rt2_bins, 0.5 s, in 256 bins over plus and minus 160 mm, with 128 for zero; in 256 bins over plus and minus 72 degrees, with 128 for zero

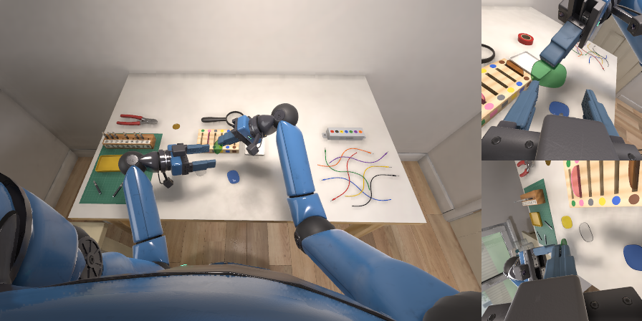R 522 138 945, -6 81 -58, 9 -58 -81, 2. L 469 175 927, 44 -86 -27, -85 -49 20, 65. Camera 98 10 1538, 52 8 -85, 16 -99 0

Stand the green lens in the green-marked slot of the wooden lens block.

0 162 165 134 87 102 120 255 102 155 113 140 138 135 50
